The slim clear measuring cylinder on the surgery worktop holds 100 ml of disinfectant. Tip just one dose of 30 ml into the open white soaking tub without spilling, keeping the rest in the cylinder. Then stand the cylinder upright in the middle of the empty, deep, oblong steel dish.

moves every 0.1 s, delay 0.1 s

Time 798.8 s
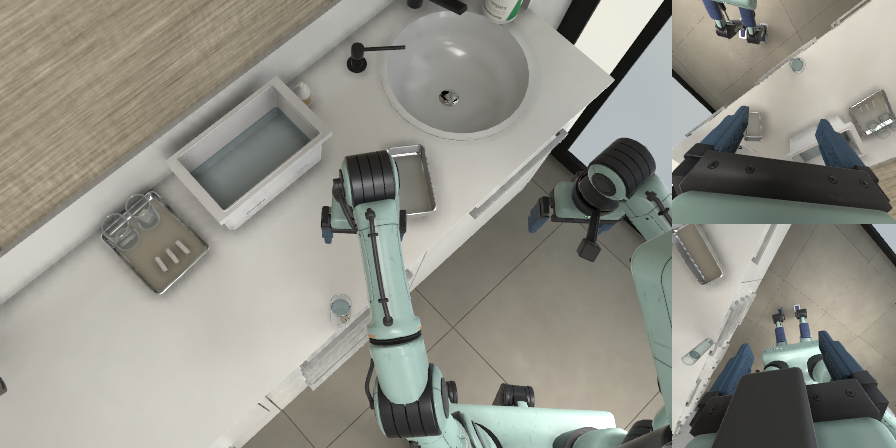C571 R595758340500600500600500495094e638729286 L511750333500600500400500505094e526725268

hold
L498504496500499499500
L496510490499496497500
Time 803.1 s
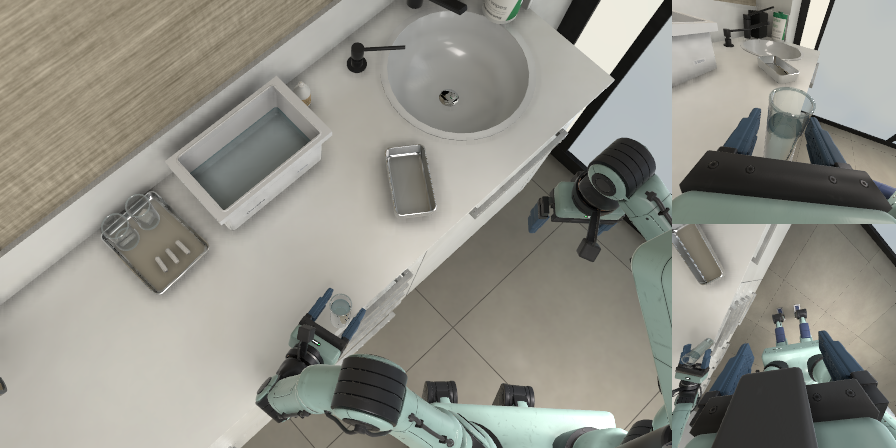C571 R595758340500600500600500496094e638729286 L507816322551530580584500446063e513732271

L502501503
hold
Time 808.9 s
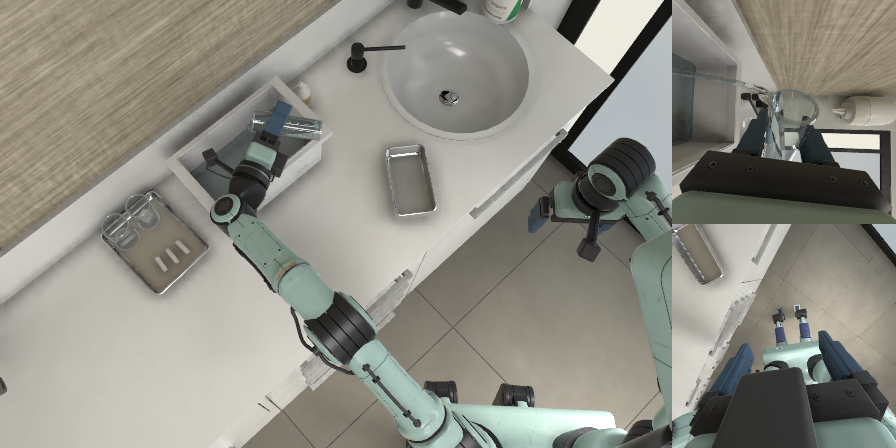C571 R595758340500600500600500496094e638729286 L476780406535507594521402499045e503753297

hold
L500501500500500502500
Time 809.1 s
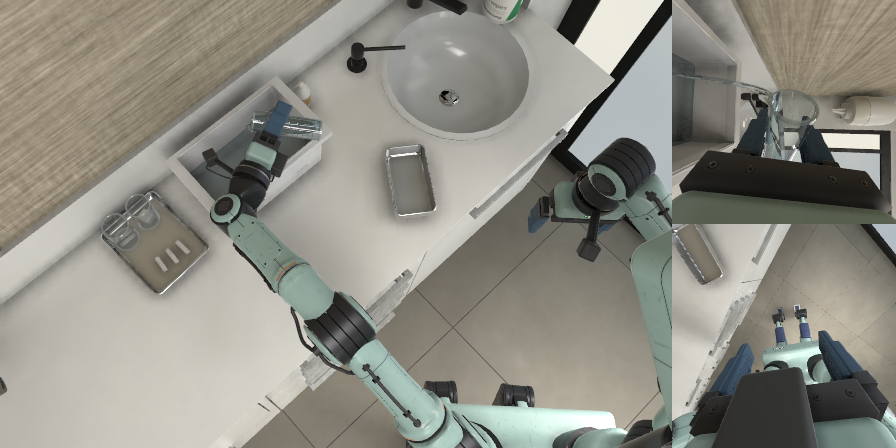C571 R595758340500600500600500496094e638729286 L476780406535507594521402499045e503753297

L500503500500500506500
L500506500501500512500
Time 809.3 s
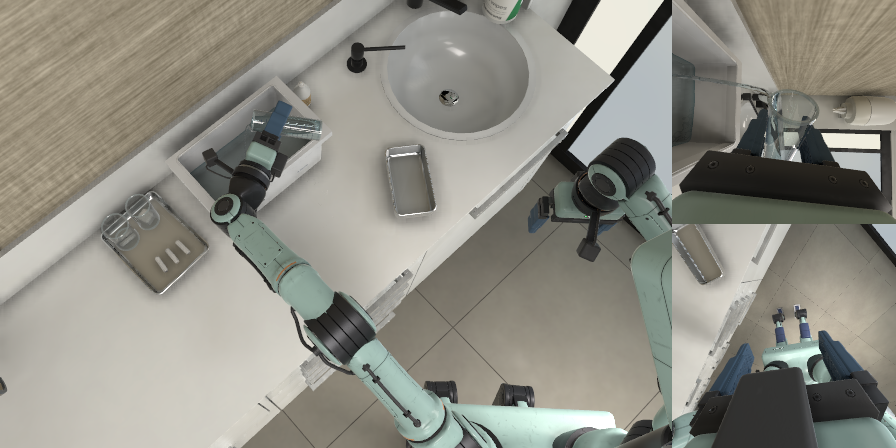C571 R595758340500600500600500496094e638729286 L476780406534507594523403499045e503753297

L500508500501500517500
L500510500501500522500
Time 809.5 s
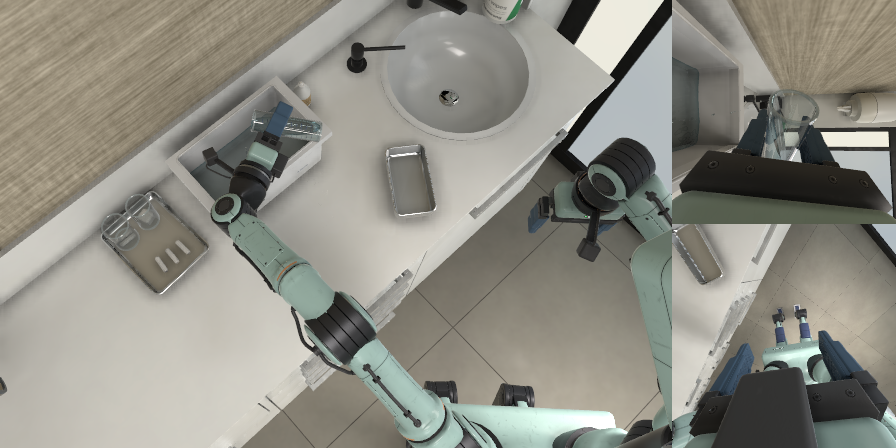C571 R595758340500600500600500496094e638729286 L476781406534510594531405498045e503753297

L500508500501500524500
L504502499501501525500
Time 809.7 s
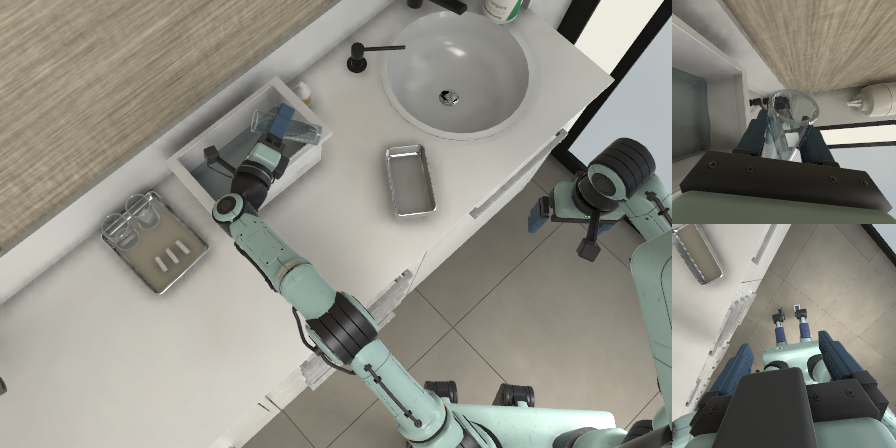C571 R595758340500600500600500496094e638729286 L476783406532513594541409498045e504753297

L511496498501502524500
L530492496501504522500
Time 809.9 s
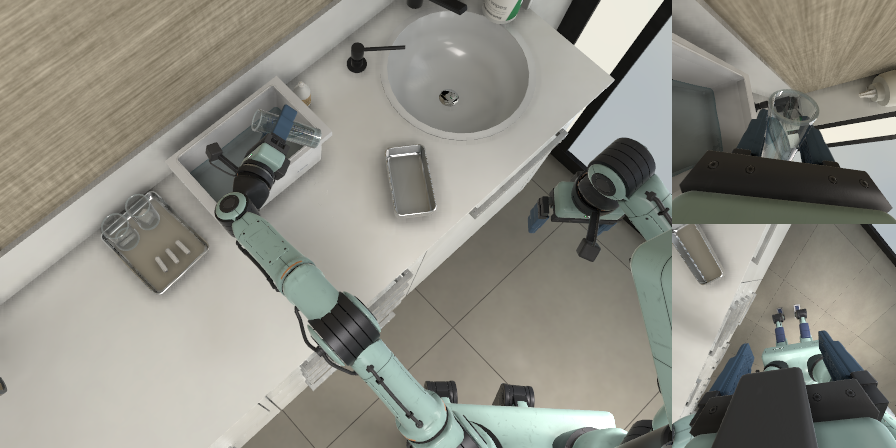C571 R595758340500600500600500496094e638729286 L477783405531518594557418497045e505750296

L549491494502507521500
L565492492503510521500
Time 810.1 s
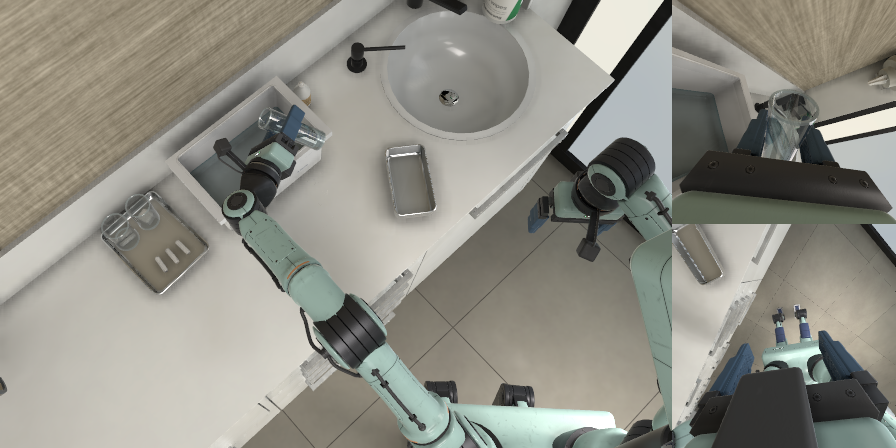C571 R595758340500600500600500496094e638729286 L484781405531521593566425494045e508746293

L570495491503513522500
L568498491504514523500
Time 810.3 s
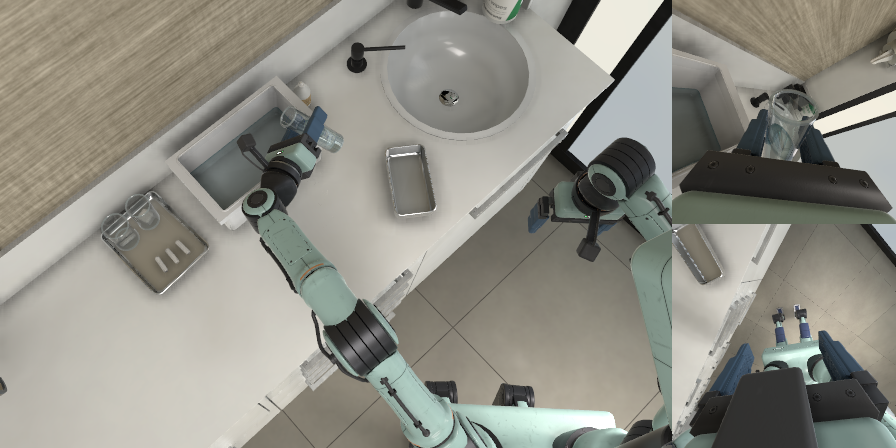C571 R595758340500600500600500496094e638729286 L496780403534523591575435488045e512741290

L564500492505515524500
L559502492506515524500
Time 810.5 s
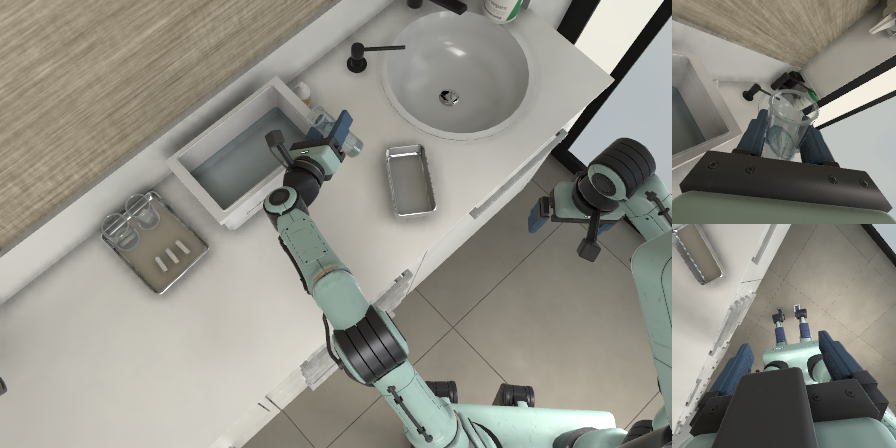C571 R595758340500600500600500496094e638729286 L507780402538526589582446480045e515738287

L556503492507515524500
L553506492508515523500
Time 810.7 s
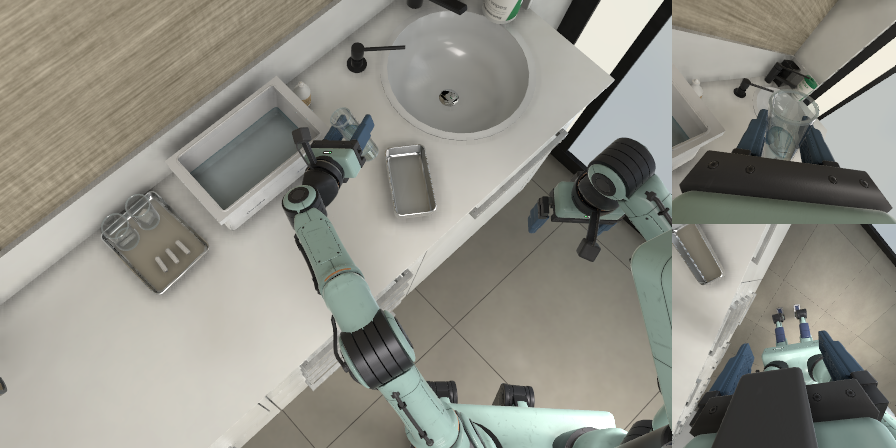C571 R595758340500600500600500496094e638729286 L516781401542528586586459471045e517736285

L550507493509516522500
L547511494510517521500
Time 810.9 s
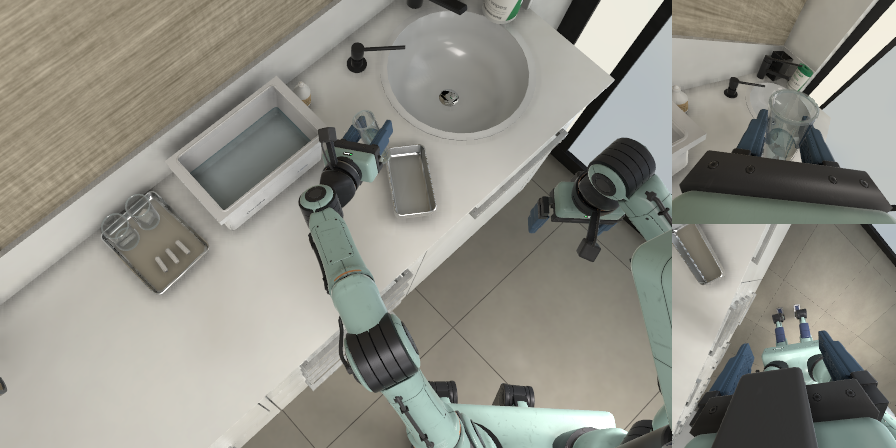C571 R595758340500600500600500496094e638729286 L525782399546530584588472462045e518734284

L545513494511518520500
L544520493510520517500
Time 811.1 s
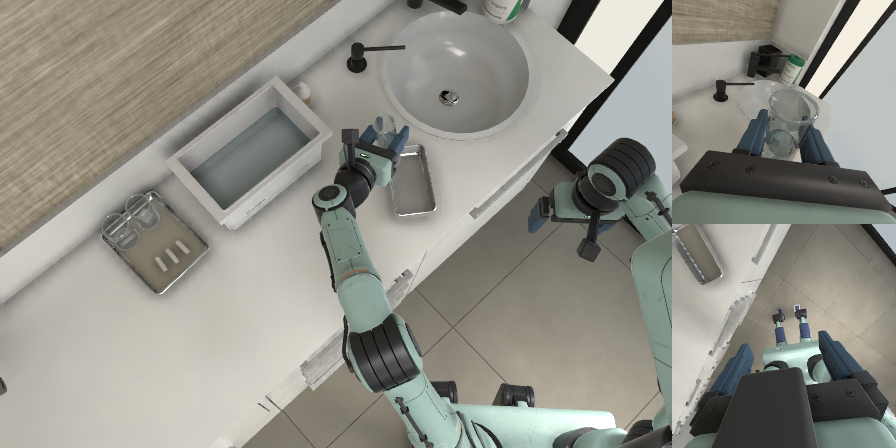C571 R595758340500600500600500496094e638729286 L531783399549530582587482454045e518734285

L543527492509522513500
L536538493506523507500
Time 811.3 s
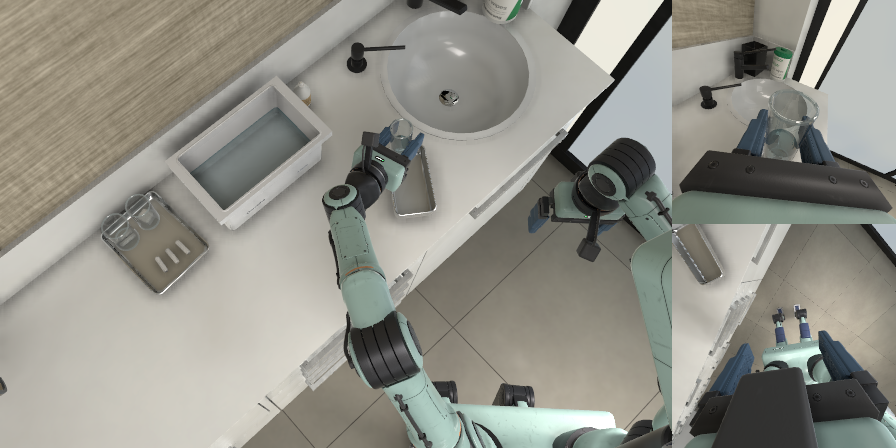C571 R595758340500600500600500496094e638729286 L540788397557531576580496441045e519735287

L528545494503521503500
L516543496501514501500
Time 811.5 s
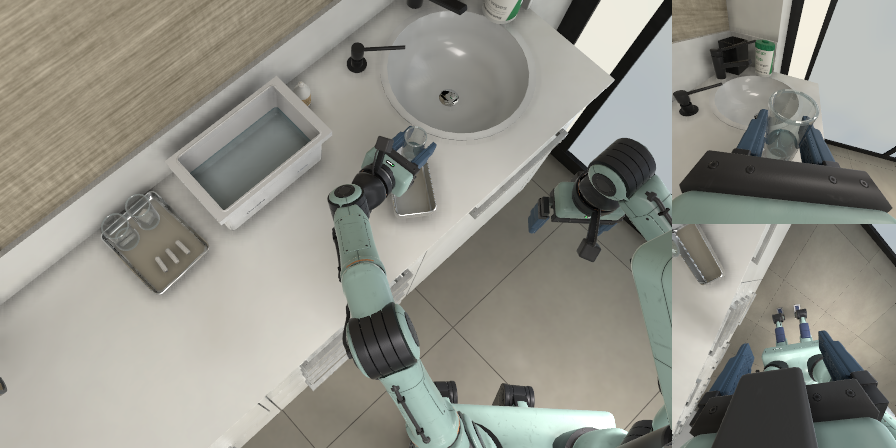C571 R595758340500600500600500496094e638729286 L545795396566531568572500430045e517739292

L507532498500507500500
L502518499
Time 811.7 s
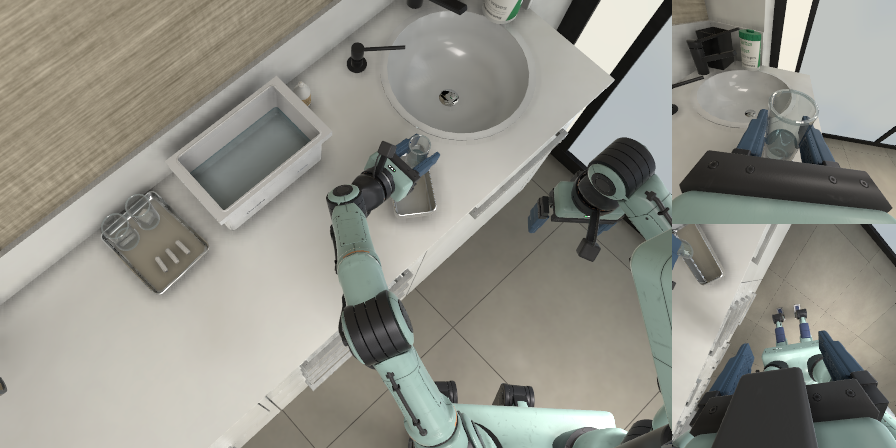C571 R595758340500600500600500496094e638729286 L547802396570531564568500426045e516742296

hold
L500503500
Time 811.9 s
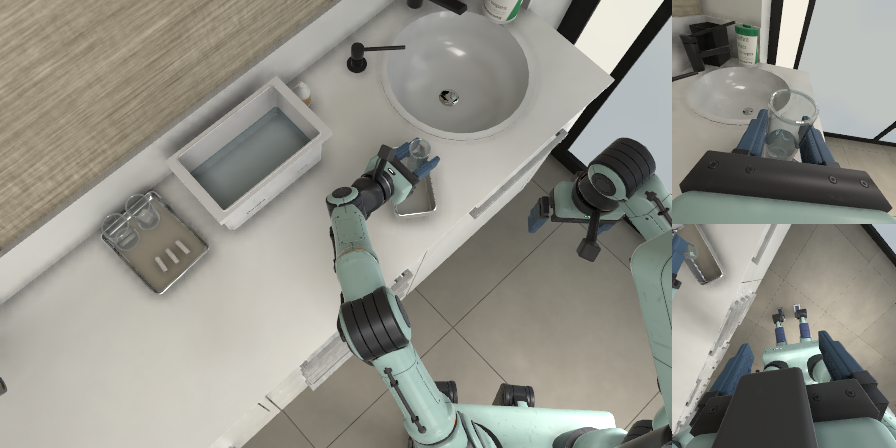C571 R595758340500600500600500496094e638729286 L547803396570531564567500426045e516743297

hold
L500500500
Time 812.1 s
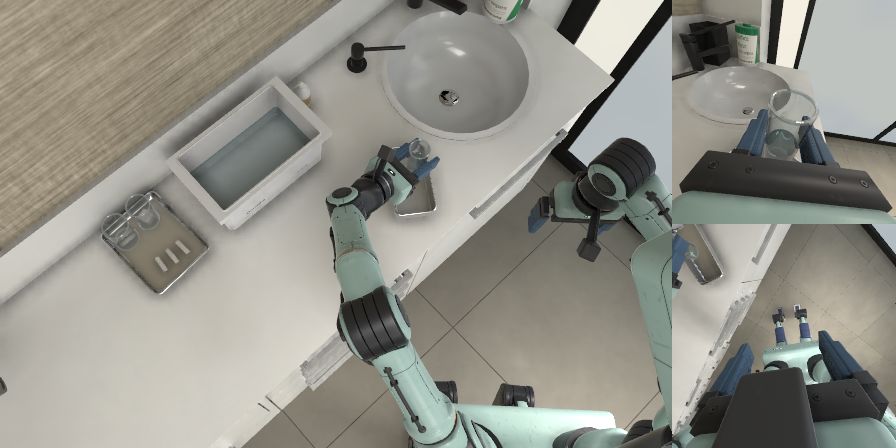C571 R595758340500600500600500496094e638729286 L547804396570531564567500426045e516743297

hold
L500501500
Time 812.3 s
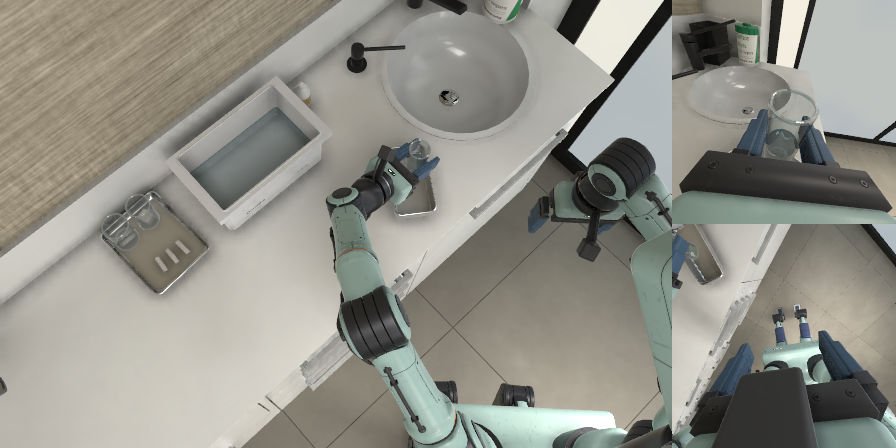C571 R595758340500600500600500496094e638729286 L547804396570531564567500426045e516743297

L500504500
L500510500
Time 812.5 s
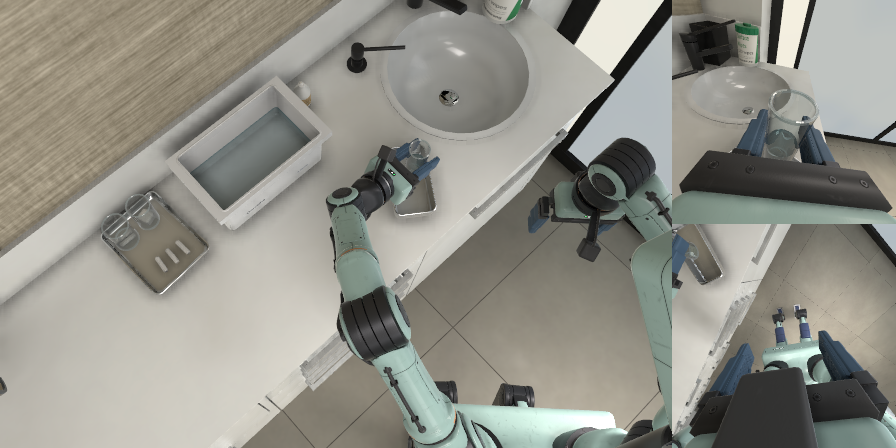C571 R595758340500600500600500496094e638729286 L547804396570531564567500426045e516743297

L500516500
L500520500
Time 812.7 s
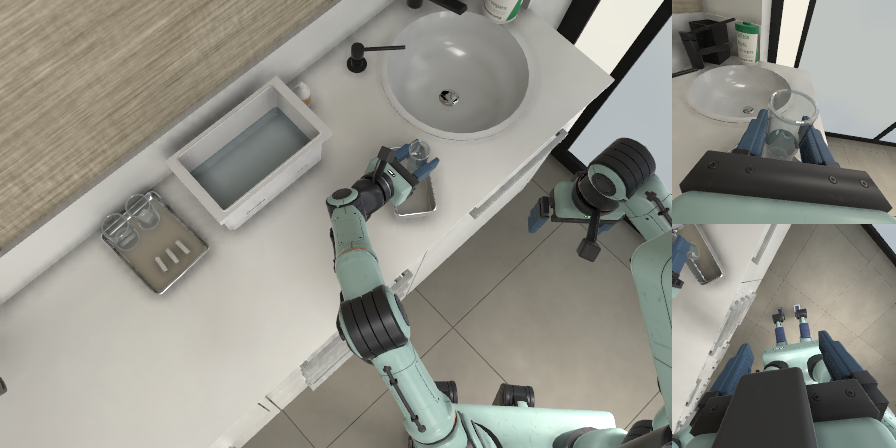C571 R595758340500600500600500496094e638729286 L547806396570531564567500426045e515744298

L500520500
L500517500
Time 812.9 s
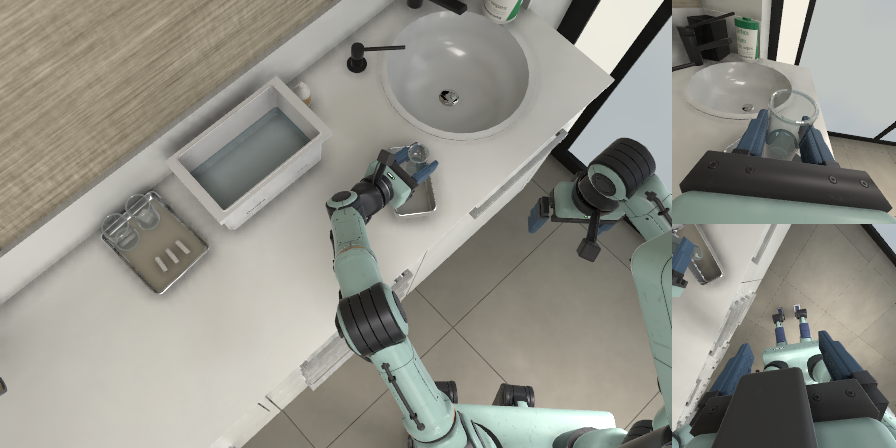C571 R595758340500600500600500496094e638729286 L547809396570531564567500426045e515745299

L500514499
L500511500
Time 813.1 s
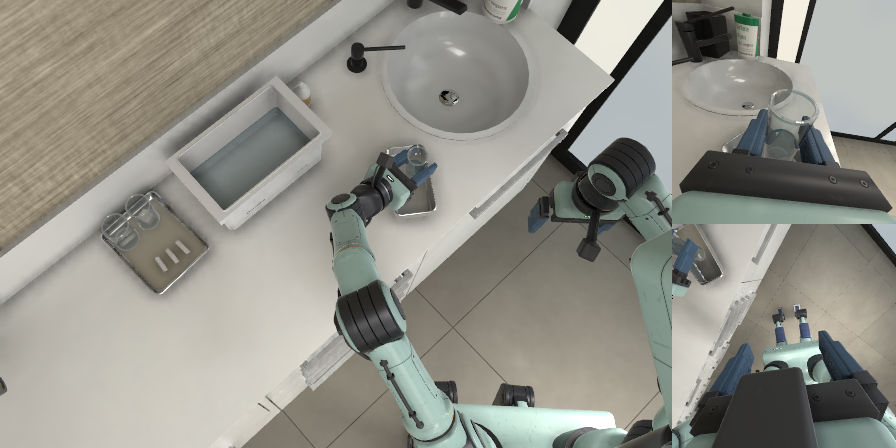C571 R595758340500600500600500496094e638729286 L547812396570531564567500426045e515747300

L500509500
L500507500
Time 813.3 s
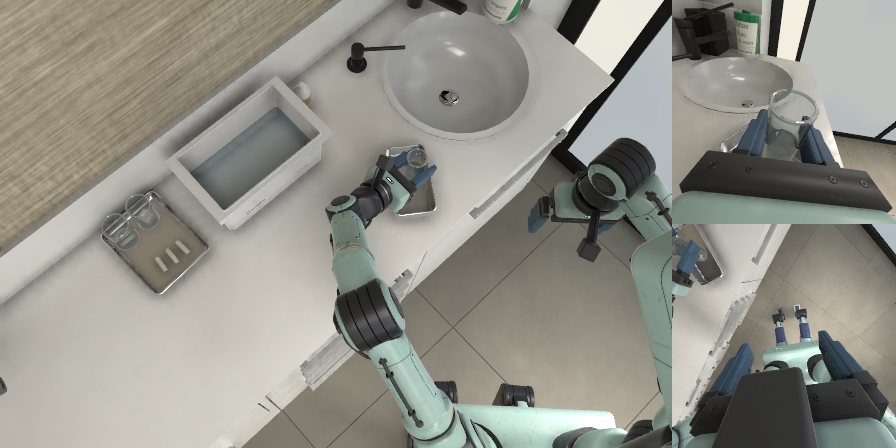C571 R595758340500600500600500496094e638729286 L547814396570531564567500426045e514748301

L500505500
hold
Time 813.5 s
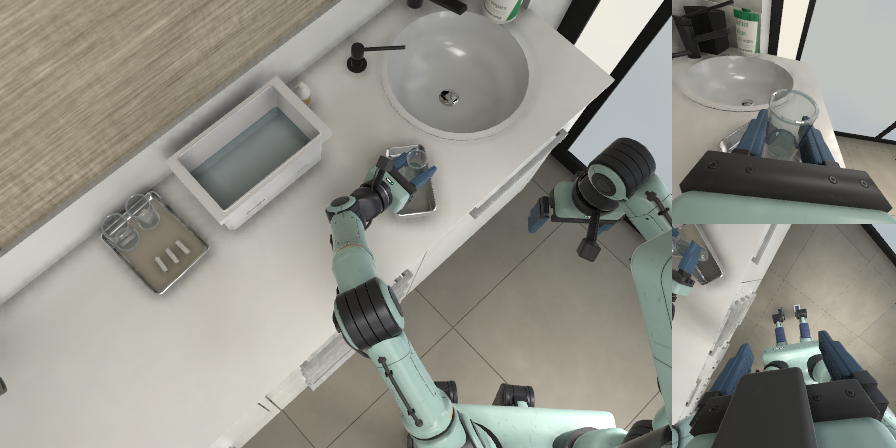C571 R595758340500600500600500496094e638729286 L547815396570531564567500426045e514748301

hold
L500501500500500501530
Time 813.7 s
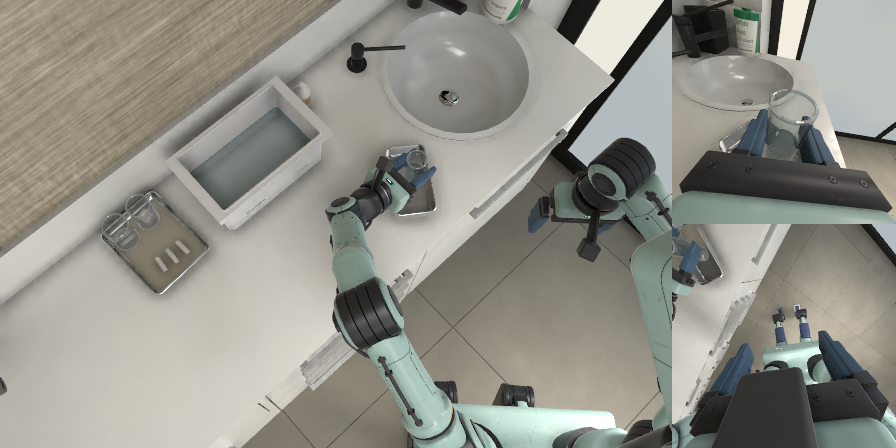C571 R595758340500600500600500496094e638729286 L547815396570531564568500426045e514748302

hold
hold
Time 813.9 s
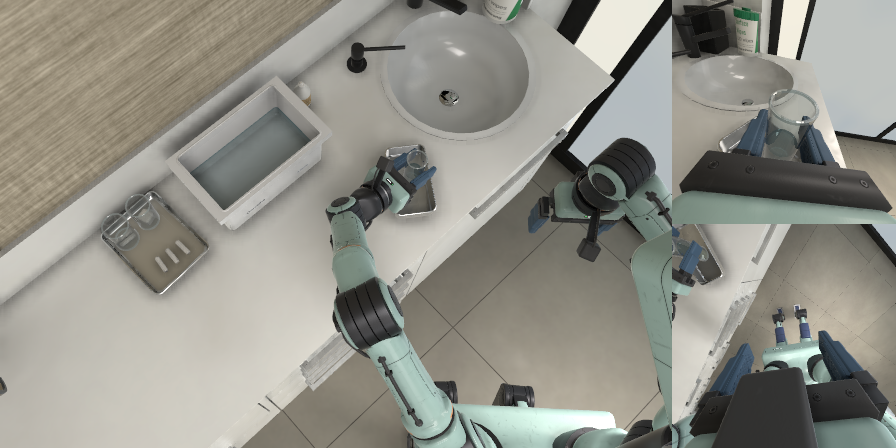C571 R595758340500600500600500496094e638729286 L547815396570531564568500426059e514748302

hold
L499499499
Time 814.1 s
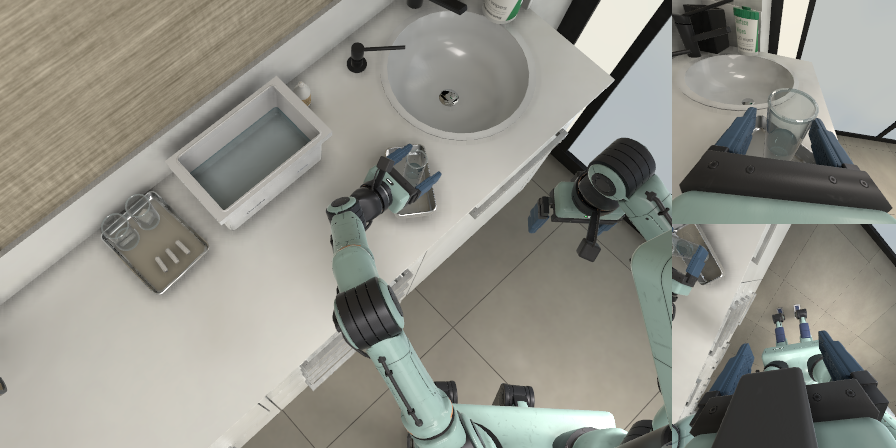C571 R595758340500600500600500496094e638729286 L547816396570531564568500426075e514748301

L496497496
L491494492
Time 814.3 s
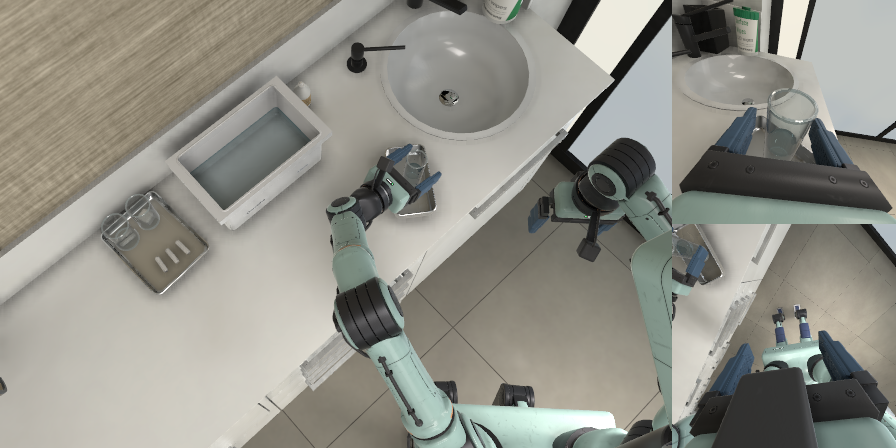C571 R595758340500600500600500496094e638729286 L547815395570531564567500426075e514748301

L483486485
L476477479500500499506
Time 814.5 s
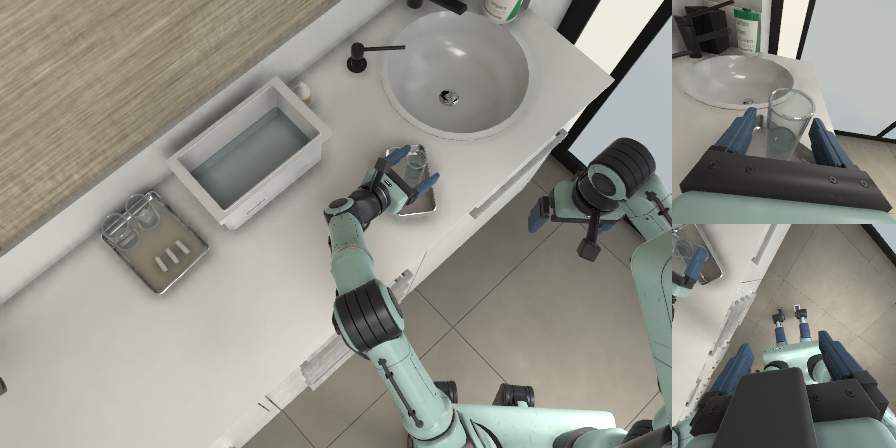C571 R595758340500600500600500496094e638729286 L545814393570531564568500426075e514747299

L473465475
L473459475500500500507
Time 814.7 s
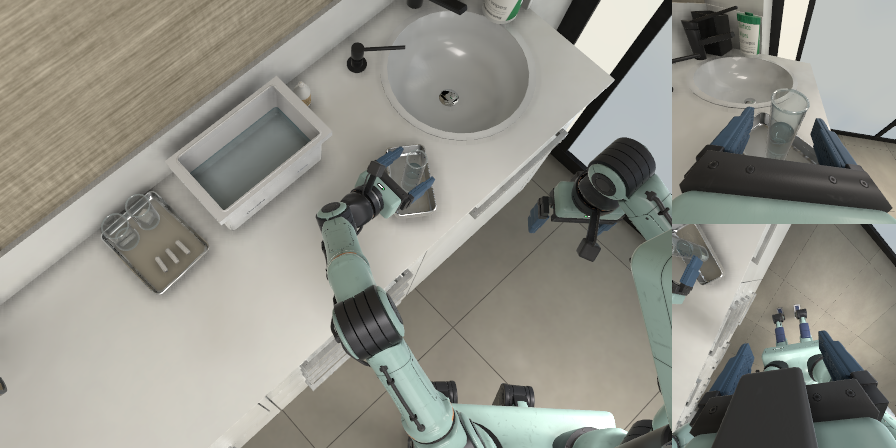C571 R595758340500600500600500496094e638729286 L542810390570531564568500426081e513745297

L476455477
L479456481500500500507
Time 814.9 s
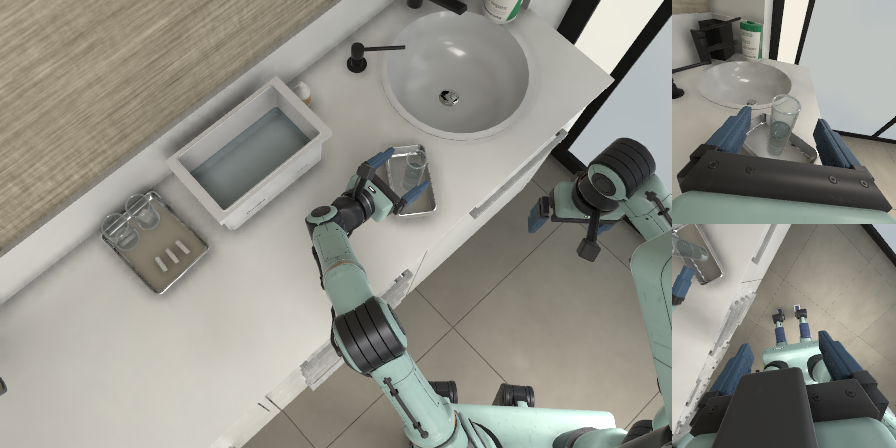C571 R595758340500600500600500496094e638729286 L536801385570531564568500426088e514739290

L485464486
L490474491
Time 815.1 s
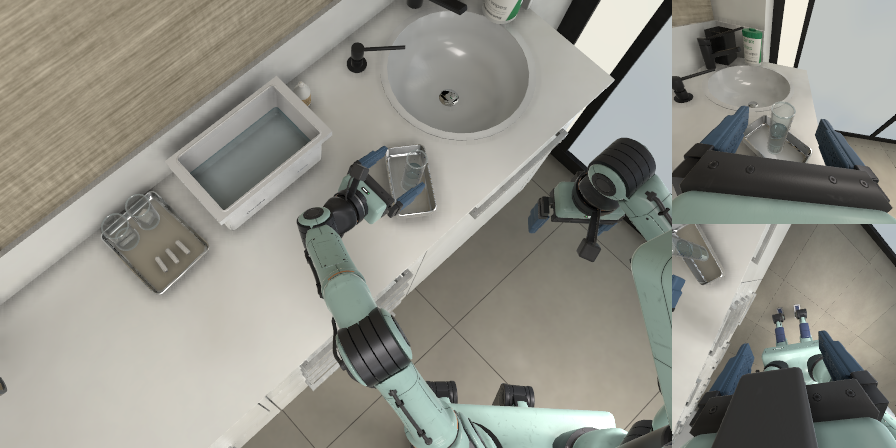C571 R595758340500600500600500496094e638729286 L533794382570531565568500427094e515736285

L495486495
hold
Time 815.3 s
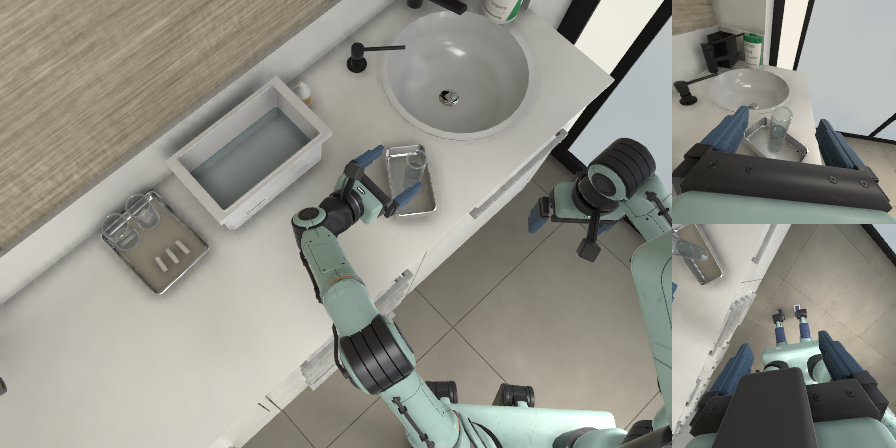C571 R595758340500600500600500496094e638729286 L532791381570531564568500426094e516736284

hold
hold
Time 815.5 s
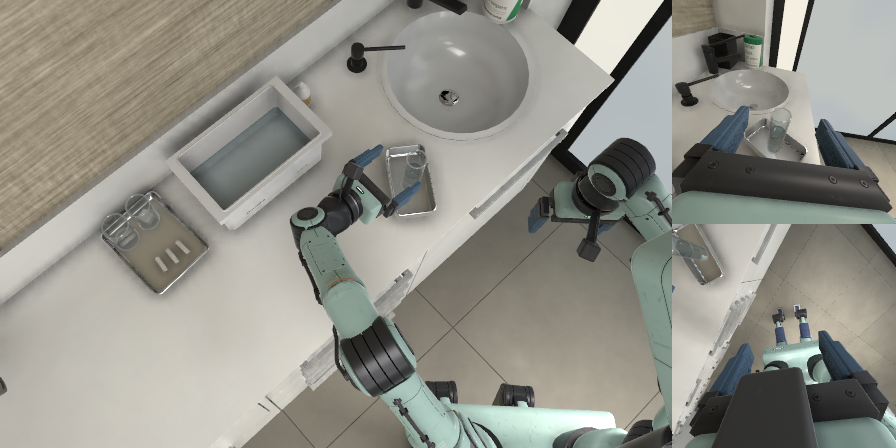C571 R595758340500600500600500496094e638729286 L532791381570531564568500426094e516735283

hold
hold
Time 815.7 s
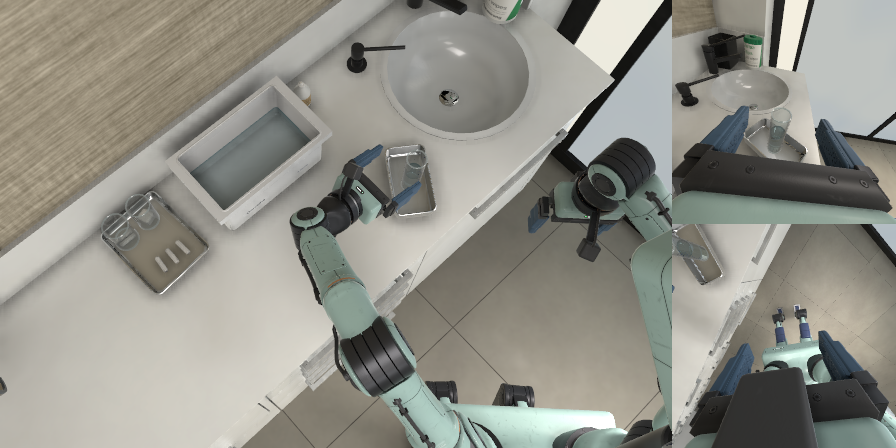C571 R595758340500600500600500496094e638729286 L532791381570531564568500426094e516735283

hold
hold
